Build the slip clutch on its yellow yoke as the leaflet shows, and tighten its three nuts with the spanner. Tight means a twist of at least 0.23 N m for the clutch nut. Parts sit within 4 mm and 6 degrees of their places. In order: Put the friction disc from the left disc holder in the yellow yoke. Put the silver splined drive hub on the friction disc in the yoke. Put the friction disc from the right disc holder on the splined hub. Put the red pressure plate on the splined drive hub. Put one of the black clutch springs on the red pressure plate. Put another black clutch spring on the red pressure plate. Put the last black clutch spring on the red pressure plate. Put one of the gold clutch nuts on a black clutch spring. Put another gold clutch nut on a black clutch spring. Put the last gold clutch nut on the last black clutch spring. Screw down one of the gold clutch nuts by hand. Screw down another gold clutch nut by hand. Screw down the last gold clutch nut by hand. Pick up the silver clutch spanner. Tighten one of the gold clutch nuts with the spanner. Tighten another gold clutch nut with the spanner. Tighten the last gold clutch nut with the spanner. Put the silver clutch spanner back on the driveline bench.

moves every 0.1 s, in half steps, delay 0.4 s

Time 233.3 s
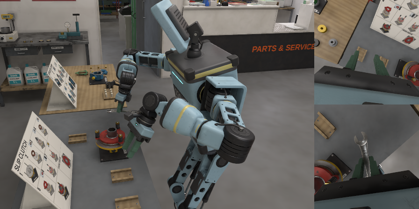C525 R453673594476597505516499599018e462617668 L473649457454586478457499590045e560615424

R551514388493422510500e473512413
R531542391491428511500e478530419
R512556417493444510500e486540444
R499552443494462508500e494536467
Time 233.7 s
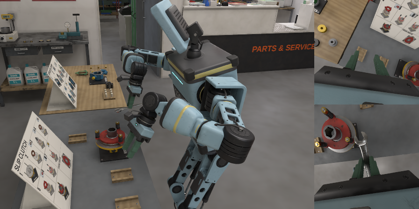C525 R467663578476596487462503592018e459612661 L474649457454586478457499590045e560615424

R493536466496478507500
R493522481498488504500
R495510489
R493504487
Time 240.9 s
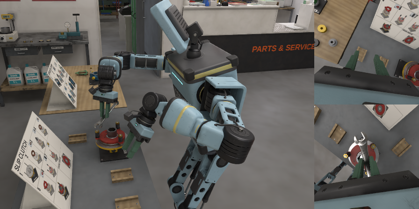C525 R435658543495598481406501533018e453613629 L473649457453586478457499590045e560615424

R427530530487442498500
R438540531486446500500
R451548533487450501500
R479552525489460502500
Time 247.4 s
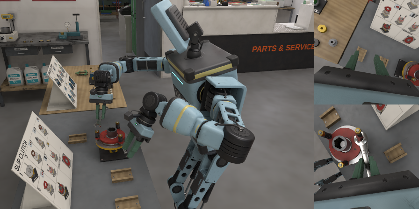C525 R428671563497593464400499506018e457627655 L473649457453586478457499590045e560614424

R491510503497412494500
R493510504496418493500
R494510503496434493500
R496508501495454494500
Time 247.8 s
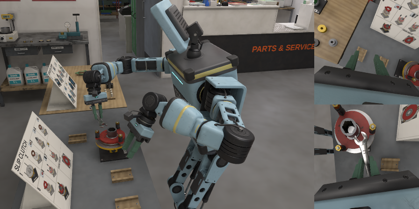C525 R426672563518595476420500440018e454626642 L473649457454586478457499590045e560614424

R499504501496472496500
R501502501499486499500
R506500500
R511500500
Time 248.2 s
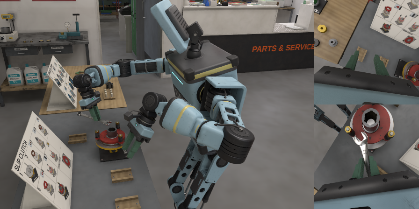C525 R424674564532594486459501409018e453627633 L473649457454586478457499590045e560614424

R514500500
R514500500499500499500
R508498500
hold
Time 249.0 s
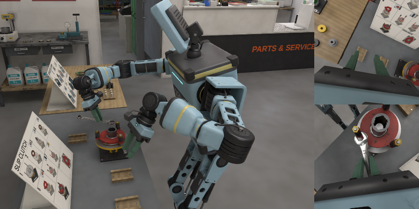C525 R427675564536593489472499404018e453628633 L473649457453586478457499590045e560614424

hold
R504500502500502500500
R506502503500504500500
R506502503
R506500500
R508500500
R511500500
R513500499
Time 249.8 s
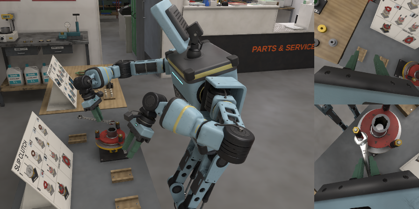C525 R428675564536593488470499405018e453628634 L473649457453586478457499590045e560614424

R516498499
R521498499500500500500
R521498499
R516498499
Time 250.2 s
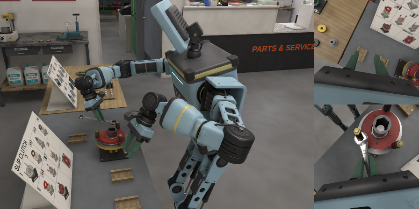C525 R430675565536593488470499405018e453628635 L473649457453586478457499590045e560614424

R511500500
hold
hold
hold
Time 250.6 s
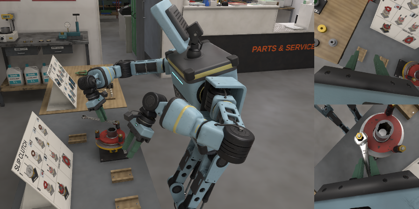C525 R434675565535593488470499405018e454629637 L473649457453586478457499590045e560614424

R506500503500508500500
R505500509500518500500
R508500512500526500500
R510500513500530500500
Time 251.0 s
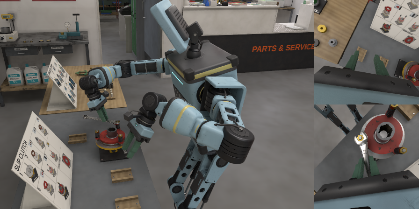C525 R435675565535593488469499405018e454629638 L473649457453586478457499590045e560614424

R511500514499532499500
R514500515500534497500e509498541
R514500515501534499500
R515498513500534500500
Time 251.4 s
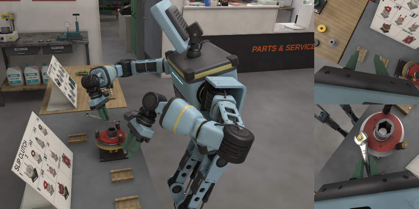C525 R435675567533593483456499410018e454629642 L473649457453586478457499590045e560614424

R517500512499532499500
R518498510499532499500
R518498510500534497500
R520498509500534497500
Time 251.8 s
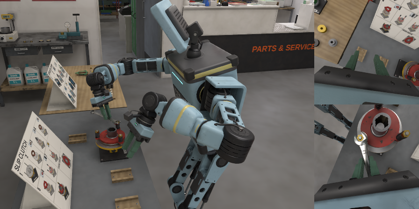C525 R437675571527593475433499426018e457629654 L473649457453586478457499590045e560614424

R521498508499534499500
R520498506499532499500
R518498505497526497500
R516498502497520497500
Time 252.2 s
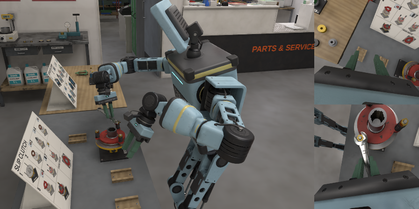C525 R440675573521593469419499442018e459630660 L473649457454586478457499590045e560614424

R513498499500514497500
R510498499500508497500
hold
hold
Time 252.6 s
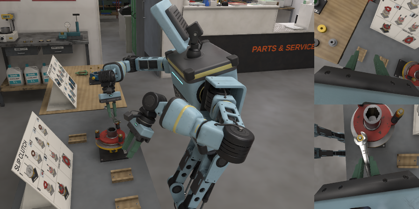C525 R443675575513593465408499462018e462630667 L473649457453586478457499590045e560614424

hold
R510500499499510499500
R516498499499520499500
R520498501499530499500
R523498501499532499500
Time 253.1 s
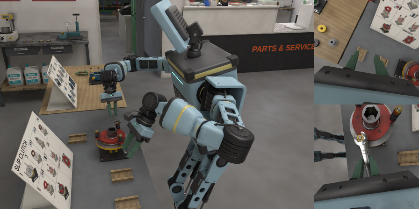C525 R443675576512593465406499465018e463630668 L473649457454586478457499590045e560614424

R521498499497530497500e507494516
R518498499497524497500
R514498498499516499500
R510498496500508497500
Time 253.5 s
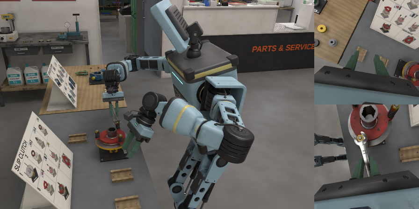C525 R445675576507593464403499477018e464630670 L473649457454586478457499590045e560614424

hold
hold
R502500496497494497500
R497500497497488497500
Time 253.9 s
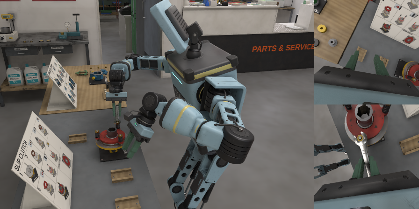C525 R448675577501593463400499494018e465629672 L473649457454586478457499590045e560615424

R490498512499488499500
R484496529
R483486535
R488478528501506499500
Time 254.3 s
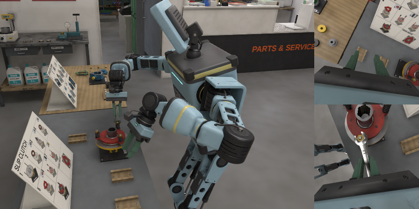C525 R448675577503593462400499492018e465629672 L473649457453586478457499590045e560615424

R486492526510530493500
R484516529519556488500
R485532531522576485500
R486536529523586487500e496498493
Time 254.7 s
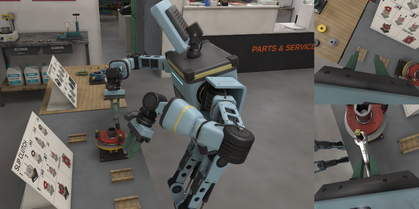C525 R445673583504593462401500489018e467628677 L473649457453586478457499590045e560615424

R488538528523592489500e493500487
R488540528521598494500e491504484
R489544527520602498500e489512483
R489540524518604502500e489516477
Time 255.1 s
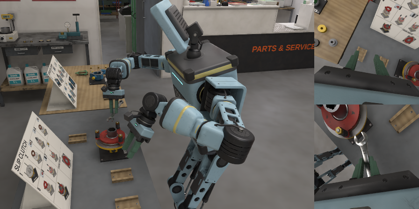C525 R442678590498597476409508540018e467627676 L473649457453586478457499590045e560614424

R489538524517604506500e489518474
R491540525517604512500e489520474
R492542521514600517500e491526473
R491538520509596521500e492528474
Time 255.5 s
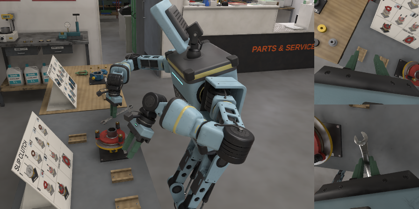C525 R439687595490599495462501592018e465630672 L473649457453586478457499590045e560614424

R494542520506592524500e496532476
R494540517505584526500e496534476
R493530513505564523500e499526479
R497528511502546517500e500522486
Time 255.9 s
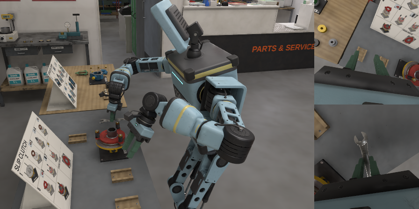C525 R437696600483597515536492593018e463635667 L473649457453586478457499590045e560614424

R497514506501528513500
R500510503500514506500
R500510500
R500516500
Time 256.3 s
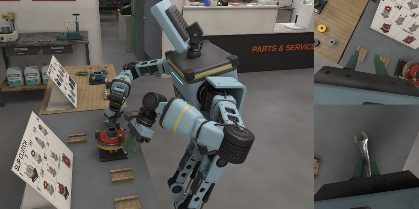C525 R436703603479594528575497566018e463640663 L473649457453586478457499590045e560614424

R501516501
R500512500
hold
hold
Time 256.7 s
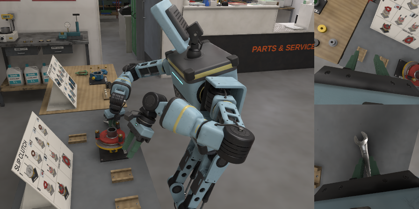C525 R436707604478593530581500558018e463643662 L473649457453586478457499590045e560614424

hold
R500500500500500500522
hold
hold
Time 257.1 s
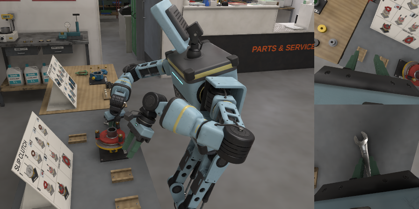C525 R436708604478593530581500559018e463644662 L473649457453586478457499590045e560614424

hold
R500488500
R500464500
R498436504500492500520
R498412510499476501500
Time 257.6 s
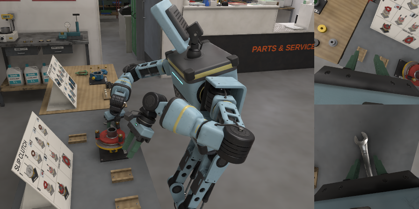C525 R436708604478593530581500559040e463644662 L473649457453586478457499590045e560614424

R495398515500464503500
R494398522500456503500
R491400528500452506500e521438557
R491402534500450506500
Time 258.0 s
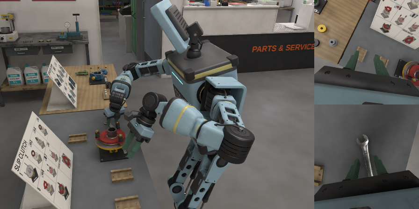C525 R436699604477593528578501562055e463638665 L473649457453586478457499590045e560614424

R492404541503450506500
R490408548504450510500
R490412556505452511500
R490420565507454510500
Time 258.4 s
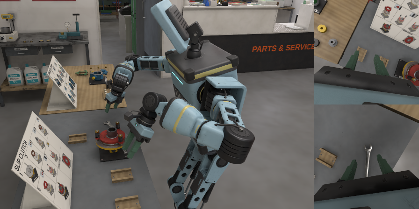C525 R434676609465592518553504585060e468625677 L473649457453586478457499590045e560614424

R488436566505460509500
R490458559504470507500
R493480545503482506500
R494492528501490504500
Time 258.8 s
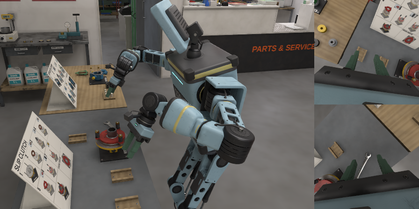C525 R432656620454588506518503598060e481617693 L473649457453586478457499590045e560614424

R497500514
hold
R500500500501500501500
R500500500
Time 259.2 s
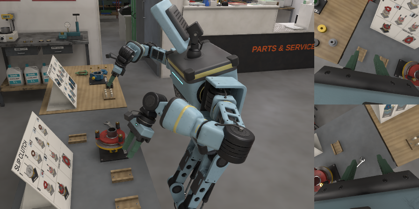C525 R431649631449586499500501600060e491616700 L474649457453586478457499590045e560614424

hold
hold
hold
hold
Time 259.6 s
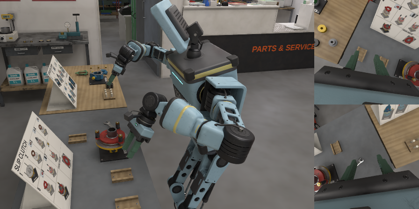C525 R430648633448585499498500600060e493616702 L473649457453586478457499590045e560614424

hold
hold
hold
hold
